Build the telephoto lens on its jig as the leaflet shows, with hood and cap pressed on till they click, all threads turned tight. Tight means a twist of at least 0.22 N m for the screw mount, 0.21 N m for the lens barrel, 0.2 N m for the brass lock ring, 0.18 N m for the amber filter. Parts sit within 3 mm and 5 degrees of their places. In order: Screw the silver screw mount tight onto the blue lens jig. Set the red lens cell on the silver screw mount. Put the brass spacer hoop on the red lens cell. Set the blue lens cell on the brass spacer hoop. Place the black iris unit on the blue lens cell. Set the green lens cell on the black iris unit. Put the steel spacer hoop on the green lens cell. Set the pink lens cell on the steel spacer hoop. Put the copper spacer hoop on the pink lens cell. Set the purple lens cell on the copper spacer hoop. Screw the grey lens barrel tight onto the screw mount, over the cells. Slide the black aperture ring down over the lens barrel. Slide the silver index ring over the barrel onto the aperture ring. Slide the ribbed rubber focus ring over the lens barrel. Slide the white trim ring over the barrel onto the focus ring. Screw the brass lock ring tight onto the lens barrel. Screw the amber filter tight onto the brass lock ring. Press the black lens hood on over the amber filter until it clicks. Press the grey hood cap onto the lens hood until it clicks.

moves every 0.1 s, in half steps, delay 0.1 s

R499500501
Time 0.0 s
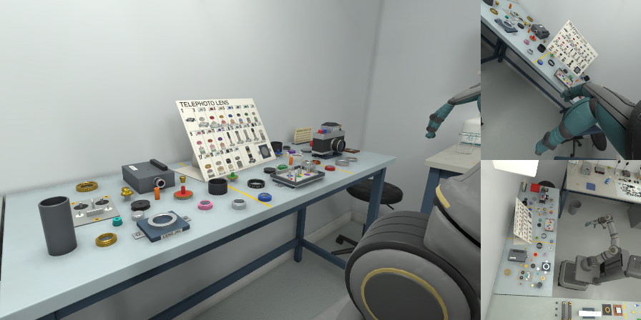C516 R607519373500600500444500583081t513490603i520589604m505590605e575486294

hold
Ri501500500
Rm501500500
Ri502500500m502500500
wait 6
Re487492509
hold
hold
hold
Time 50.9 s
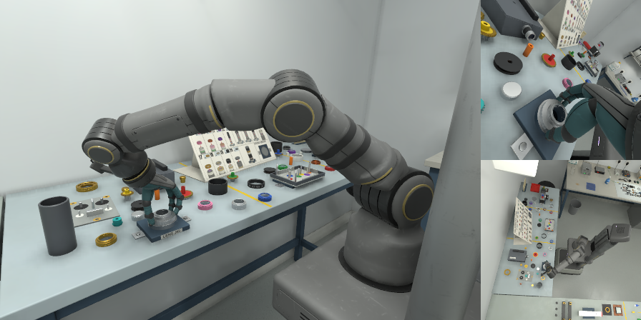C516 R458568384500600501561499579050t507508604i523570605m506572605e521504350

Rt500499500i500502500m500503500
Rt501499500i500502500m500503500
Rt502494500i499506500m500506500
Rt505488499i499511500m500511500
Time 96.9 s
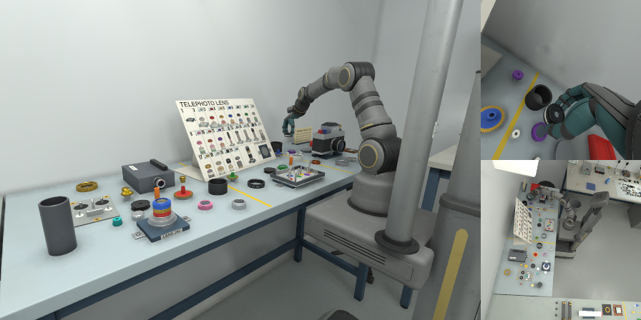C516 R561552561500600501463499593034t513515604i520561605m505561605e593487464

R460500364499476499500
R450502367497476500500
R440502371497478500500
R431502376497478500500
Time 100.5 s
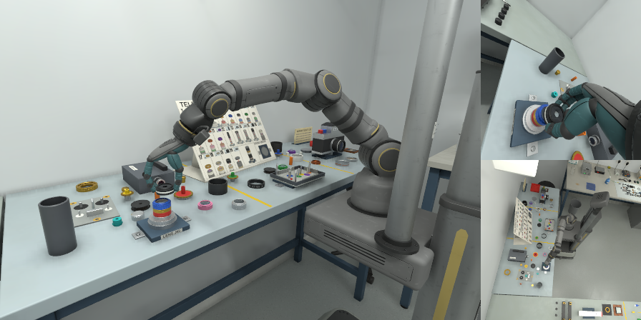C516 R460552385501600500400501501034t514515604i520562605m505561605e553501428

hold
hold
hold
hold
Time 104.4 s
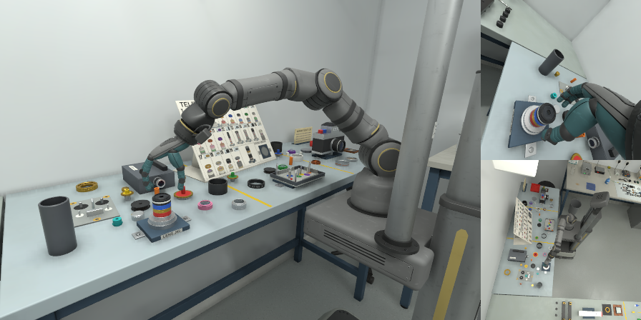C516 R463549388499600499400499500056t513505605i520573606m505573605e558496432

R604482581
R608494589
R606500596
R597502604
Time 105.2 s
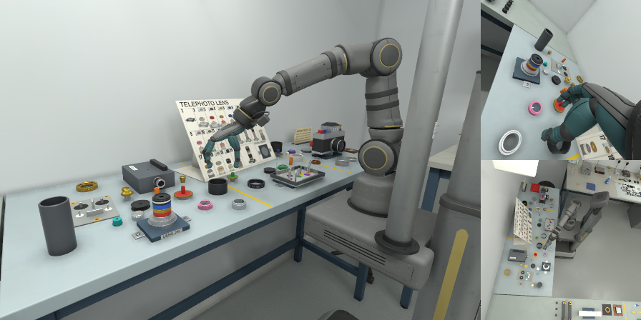C516 R493547421500600500400500499056t513505605i520573606m505573605e594478431

R532500639
R524498640500500500500
R524498640
R529498639
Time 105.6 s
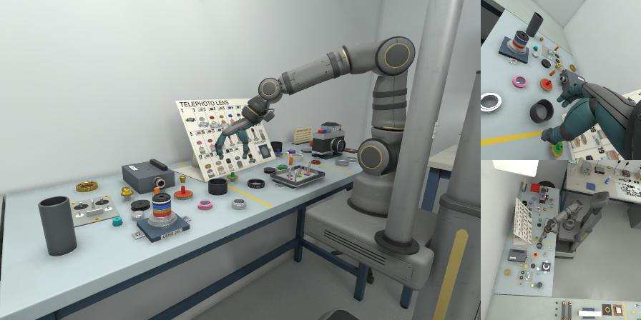C516 R497547444500600500400500500056t513505605i520573606m505573605e597478430

R539498635
R547498633
R559498627
R569500621
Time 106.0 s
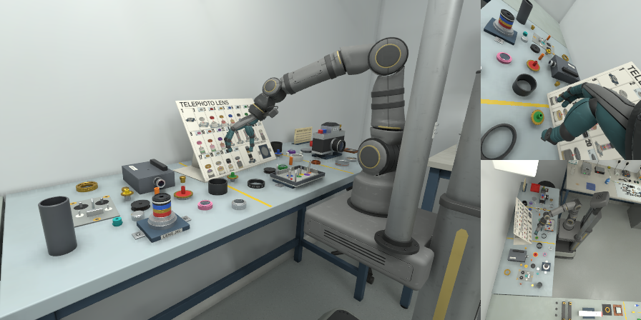C516 R505547466500600500400500500056t513505605i520573606m505573605e597478433

R578500616
R587500610
R593500605
R597500601
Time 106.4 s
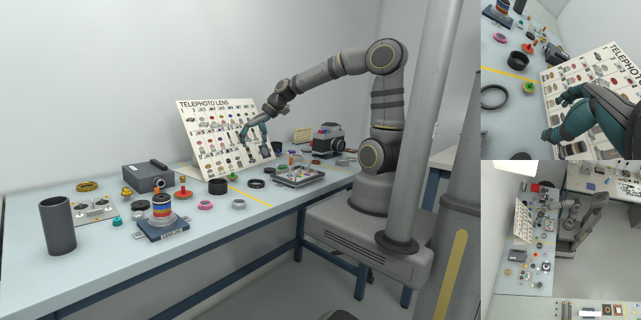C516 R516547482500600500400500500056t513505605i520573606m505573605e598478435

R603500593
R611500583
R609518566
R596552546
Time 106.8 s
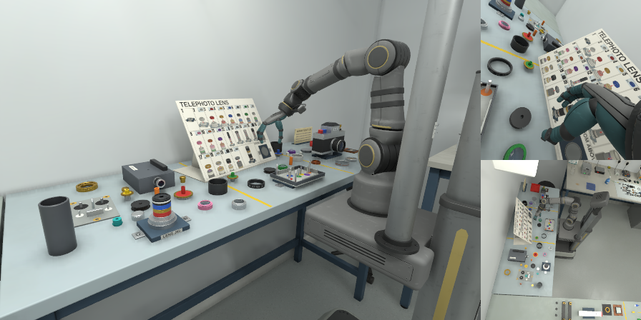C516 R536548499500600500400500500056t513505605i520573606m505573605e599478437

R570580526
R540594515
R520578507
R507550502
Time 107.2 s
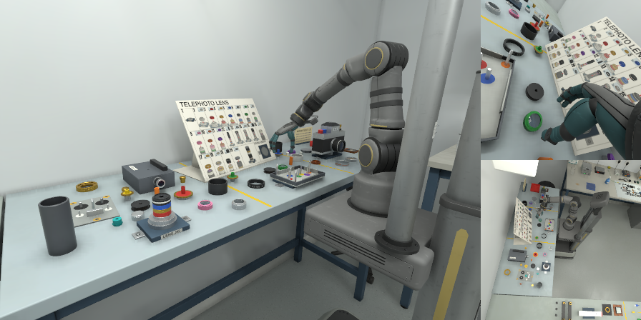C516 R545560502500600500400500500056t513505605i520573606m505573605e600478441

hold
hold
hold
hold
hold
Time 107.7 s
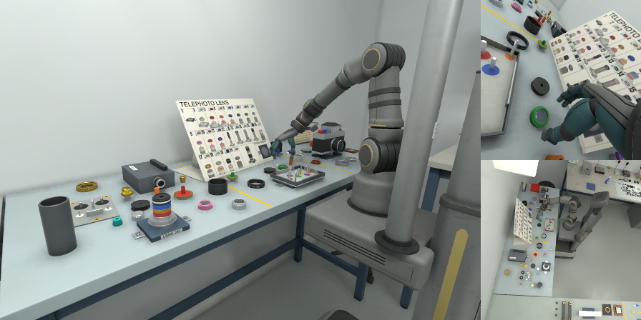C516 R545564502500600500400500500056t513505605i520573606m505573605e600479443

hold
hold
R499500501
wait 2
R502518490
R502536482
R502548482
R501546489
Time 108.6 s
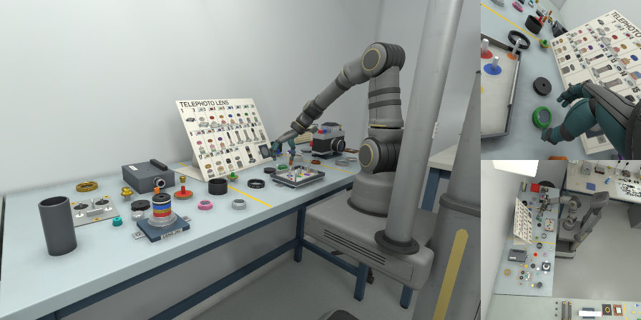C516 R545567500500600500400500500056t513505605i520573606m505573605e599479444

R500536497
R500524500
R500514500
hold
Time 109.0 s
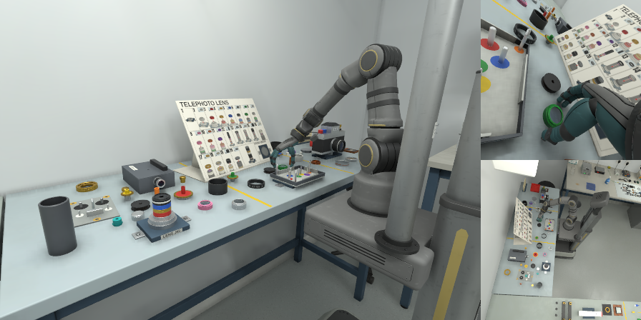C516 R545573499500600500400500500056t513505605i520573606m505573605e599479446

hold
hold
Rt500504500i500496500m501495500
hold
Rt500504500m500495500
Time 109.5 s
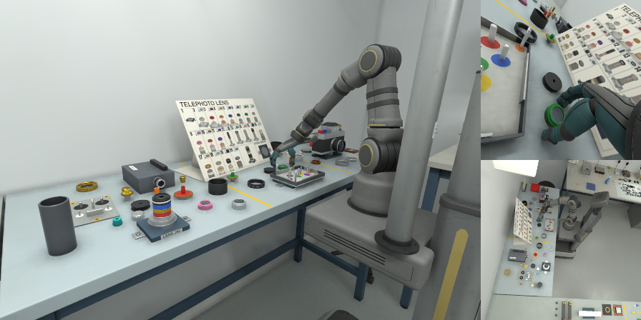C516 R545574499500600500400500500051t513507605i520571606m506570605e599480446

Rt500504500i500495500m500495500
Rt500504500m500495500
Rt500504500i500495500m500495500
Rt500504500i500495500m500495500
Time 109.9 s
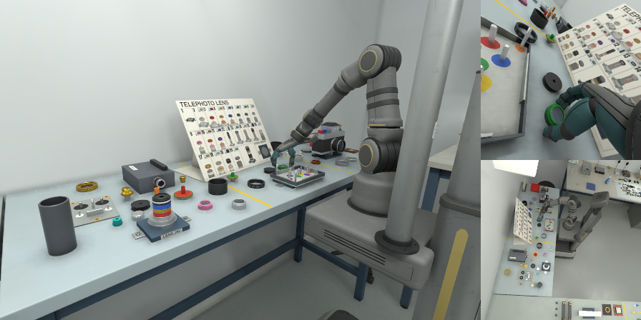C516 R545574499500600500400500500043t513511605i520567606m506565605e599480446

Rt500504500i500495500m500495500
Rt500504500i500494500m500495500
Rt500501500i499494500m500499500
Rt500499500i499494500m500501500
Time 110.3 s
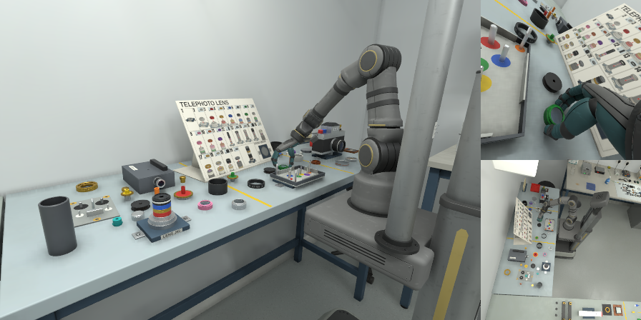C516 R545574499500600500400500500037t513512605i521563606m506561605e599480446

Ri500493500
Rt500503499i500497499m500498499
Rt500510499i499496499m500495499
Rt501516497i499495498m500493498
Rt501516497i499493498
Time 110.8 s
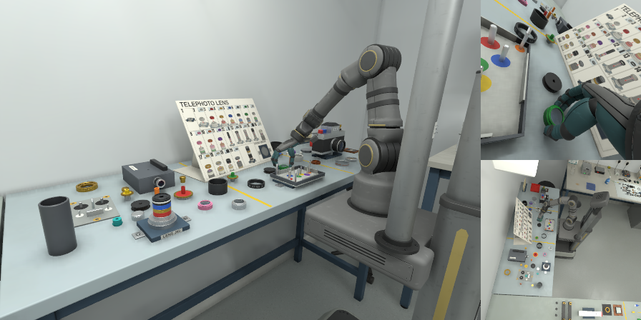C516 R545574499500600500400500500035t513513604i520560606m506560605e599480446

R500490503i499492498m500493498
R500468503t501514498
R486444499500494500500
R465428497500482500500
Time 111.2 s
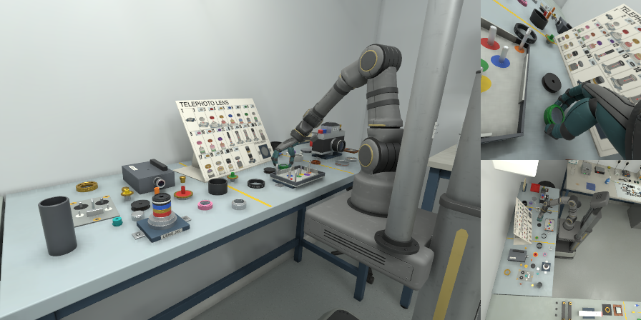C516 R545571499500600500400500500034t513514604i520560605m506560605e599479444

R437422487500472500500
R416426473500466500500
R403436453500468500500
R401452433500472500500
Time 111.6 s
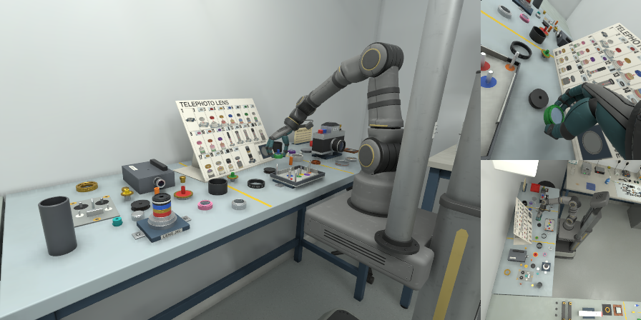C516 R537560497500600500401500487034t513514604i520560605m506560605e598479443

R403468417500478500500
R410482404500484500500
R414490397499488501500
R419496390499492501500
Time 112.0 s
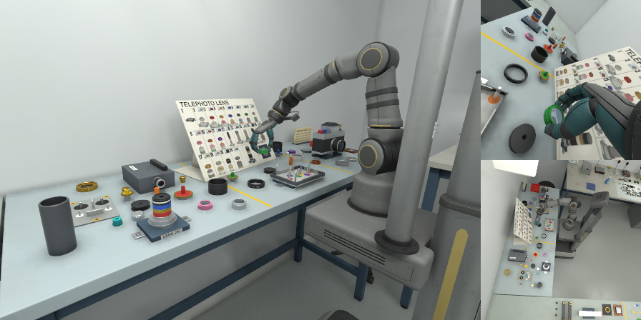C516 R519553483501600500404501472034t513514604i520560605m506560605e595479441

R423500389
R425502387500496500500
R428502388
R429500386
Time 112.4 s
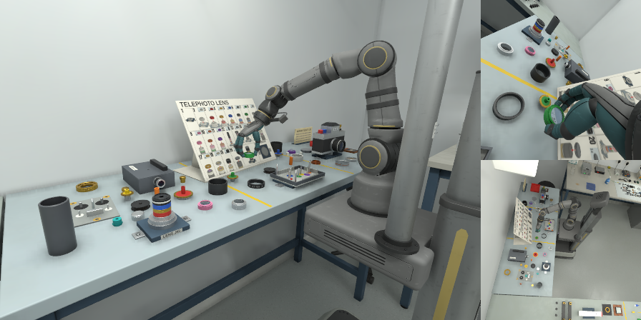C516 R507553466501600500405501469034t513514604i520560605m506560605e594479440

R430498385500498503500
R429498383
R430496385499498501500
R429494383499498501500
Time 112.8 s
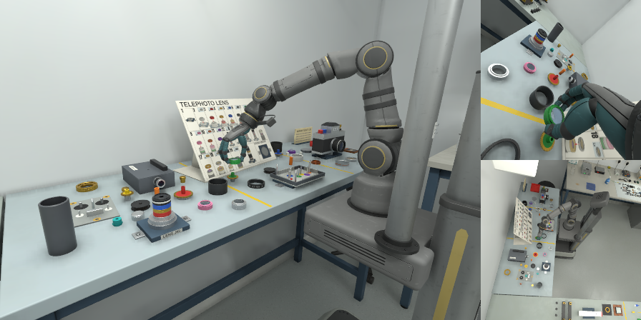C516 R494553445500600501405501468034t513514604i520560605m506560605e589480440

R430492385
R432492383
R432490383
R432490383499498501500
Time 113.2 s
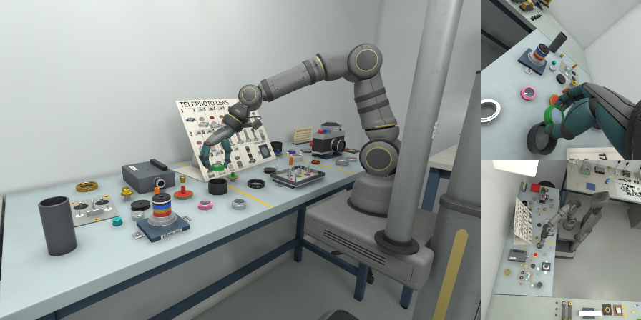C516 R484553428501600500406501467034t513514604i520560605m506560605e582482440

R432490383
R432490386
R433488385
R435488386
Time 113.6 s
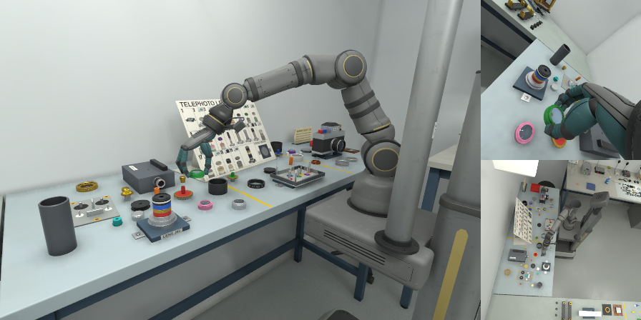C516 R472551408501600500406501466034t513514604i520560605m506560605e570487436

R439488394
R445492404501498501500
R460494429
R478496458
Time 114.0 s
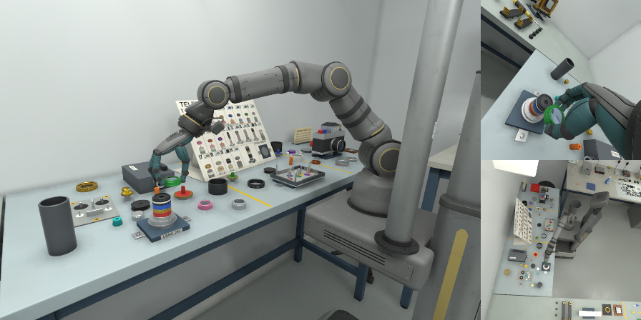C516 R460549388501600500406501466034t513514604i520560605m506560605e556498426

R491496484499500501500
hold
hold
hold
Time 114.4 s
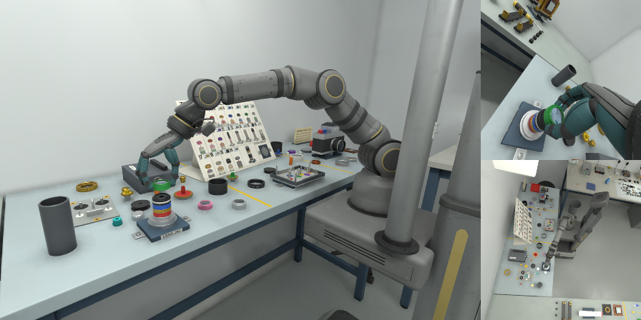C516 R458549384500600500406500466034t513514604i520560605m506560605e555499425

R500508500500500503500
R499518499501500504500
R499524499
R499522501503500503500
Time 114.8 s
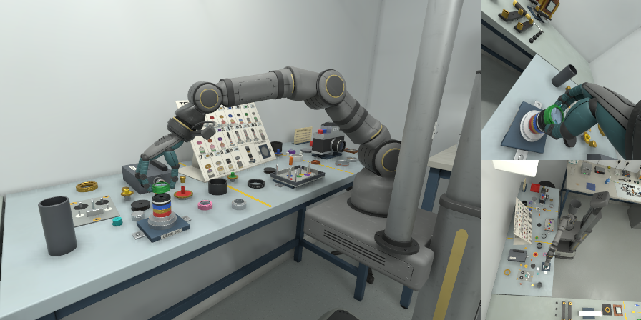C516 R458552384499600501406499466034t513514604i520560605m506560605e555499424

R500520503
R500518503
R501512501
hold
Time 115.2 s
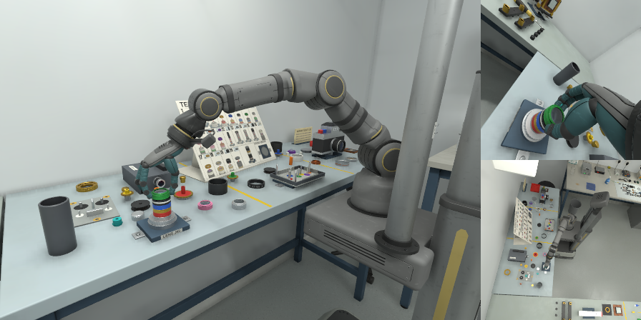C516 R458555384498600502406499466034t513514604i520560605m506560605e555499424

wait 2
Rt501507499i499496499m500496499
Rt501500500i500500501m500499500
Rt500499500i500501500m500501500
Rt500499500i500502500m500502500
Rt500498500i500502499m500503500
Rt500497500i500503500m500503500
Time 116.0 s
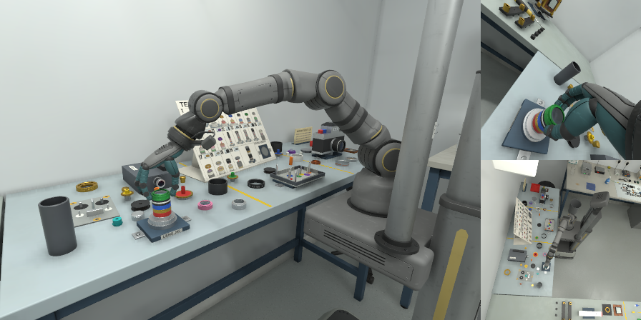C516 R458555384498600502406499466038t513511604i520562605m506562605e555499424

Rt500492500i500510500m500510500
R500498503t500494500i500511500m500510500
Rt500496500
Rt500499500
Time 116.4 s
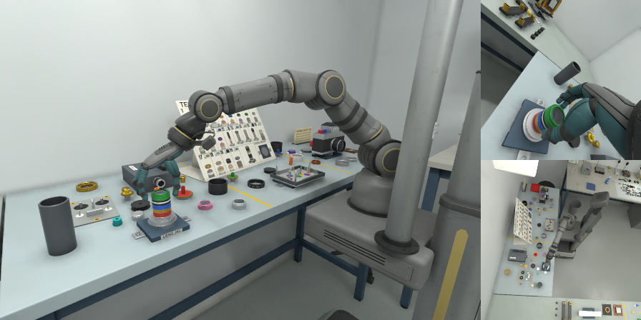C516 R458555384498600502406499466054t513505604i520572605m506572605e555500424

hold
hold
R501486501
R501466501t500501500
R515448508500496500500
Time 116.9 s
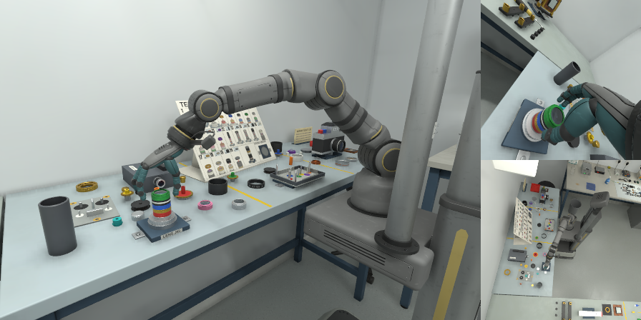C516 R458554384498600502406499466056t513505604i520573605m506573605e555499424

R539440519499492499500
R569452532499486499500
R596472543499482499500
R608498556499478499500
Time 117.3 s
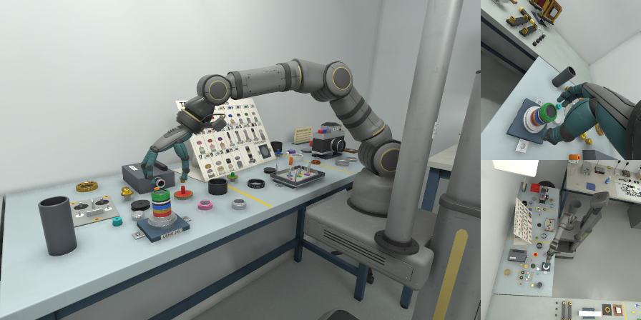C516 R465546387498600501408499461055t513506604i520573605m506573605e560494427

R607520567500478497500
R594542580500478497500
R574560587500478497500
R569566588500478497500e543486545
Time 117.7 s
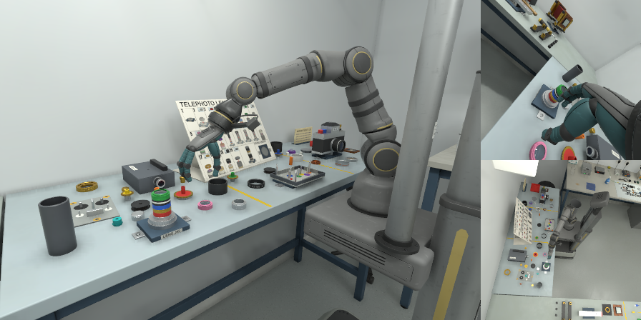C516 R481549398499600501414499450055t513506604i520573605m506573605e575484435

R577562584499478499500
R581556575499480499500
R575552567499482499500
R554542554501486499500
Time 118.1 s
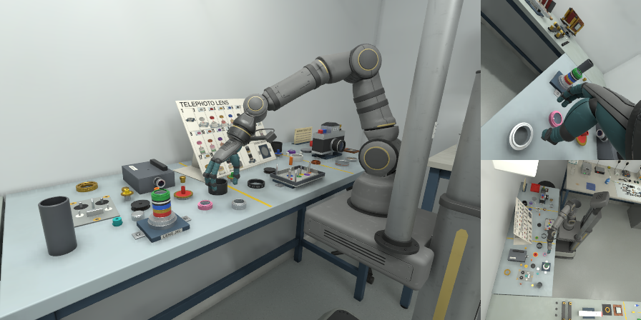C516 R495561412499600500421499439055t513506604i520573605m506573605e585481442

hold
R512510516
hold
hold
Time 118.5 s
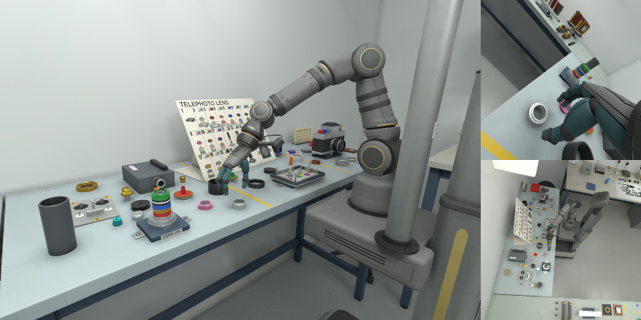C516 R499564416500600500423500436055t513506604i520573605m506573605e586481443

hold
R512514486499500499500
R522530474
R522542474
R513546485
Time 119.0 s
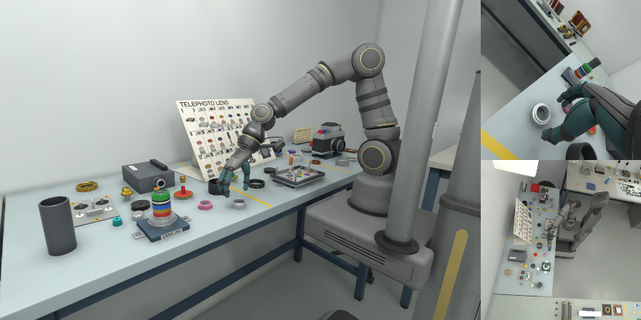C516 R500566414500600500423500436055t513506604i520573605m506573605e586481443

R506538495
R501526499
R501512501
hold
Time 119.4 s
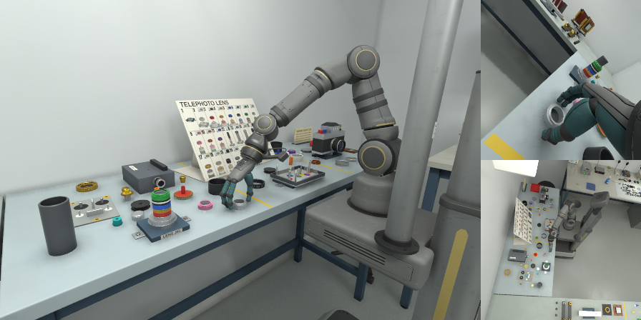C516 R502573412500600500423500436055t513506604i520573605m506573605e584482445

hold
hold
Rt500503500i500496500m500497500
Rt500505500i500494500m500495500
Rt500505500
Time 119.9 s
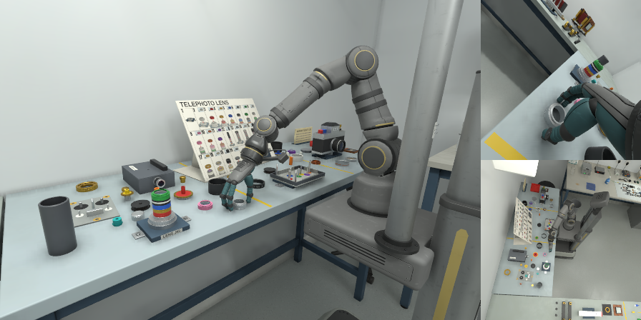C516 R502573412500600500423500436050t513508604i520570605m506571605e583482445

Rt500505500i500495500m500495500
Rt500504500i500495500m500495500
Rt500504500i500495500m500495500
Rt500504500i500495500m500495500
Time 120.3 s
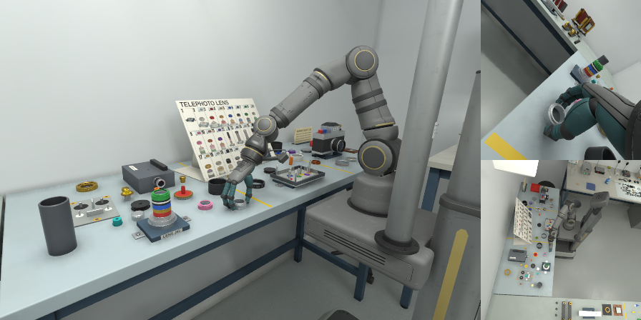C516 R502573412500600500423500436041t513512604i520565605m506565605e583482445

Rt500504500i500495500m500495500
Rt500499500i499500500m500495500
Rt500503500i499499500m500499500
Rt500509499i499497500m500498499
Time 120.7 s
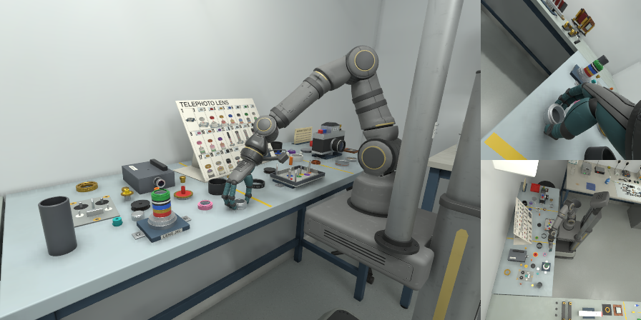C516 R502573412500600500423500436037t513512605i520562605m506561605e583482445

Rt501514498i500495499m499497499
R500496500t500510498i500496499
R500478500t500510499i500494499m500494499
R500452500
R494424497500506500500
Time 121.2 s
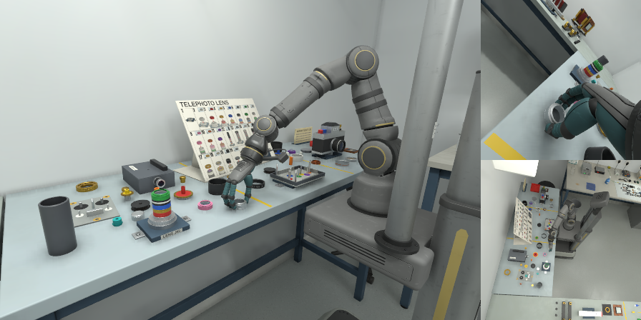C516 R502573412500600500423500436035t513515604i520562605m505562605e584482445

R485406492500512500500t501511498
R464398478500518500500t501513498i499494499
R442400463500520500500t501514497i499493499m499494498
R419418449500520500500t501515497m499493498
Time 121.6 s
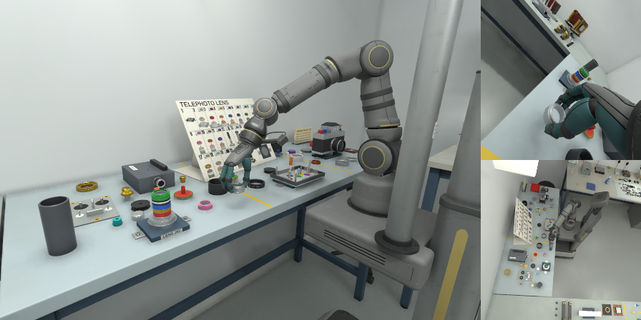C516 R499559411500600500420500440034t513515605i520561605m506561606e589479438

R402438440499522501500
R393460433499522501500i499492498
R386478428499524501500
R386490425500522500500
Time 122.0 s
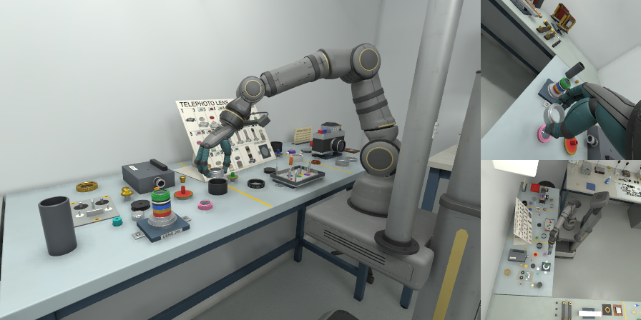C516 R485547401501600500413500450034t513515605i520561605m505561606e579483438

R387498427500522503500
R397500434500520503500
R412500445500518503500
R442500463
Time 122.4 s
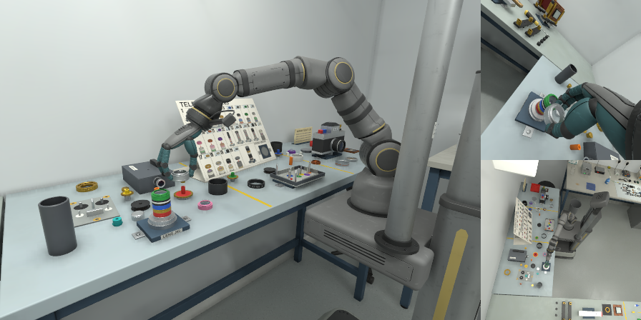C516 R466546389501600500408501461034t513515605i520561605m505561605e561493432

hold
hold
hold
hold
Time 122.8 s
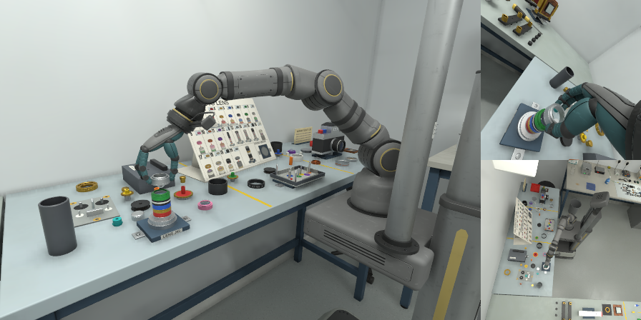C516 R458546384500600500406500466034t513515605i520561605m505561605e555500427

R500512500
R500522500501500501500
R500528500
R501524501
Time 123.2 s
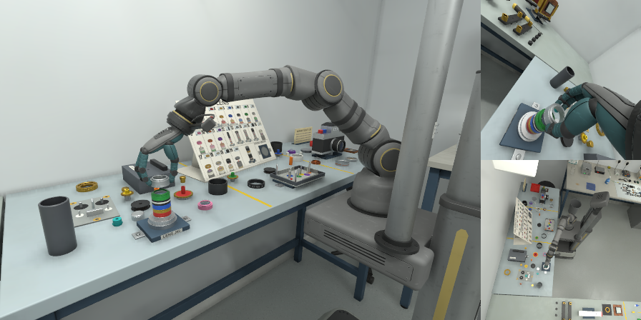C516 R458548384500600500406500466034t513515605i520561605m505561605e554500427

R501520501
R501516501
R500512503
R501506501
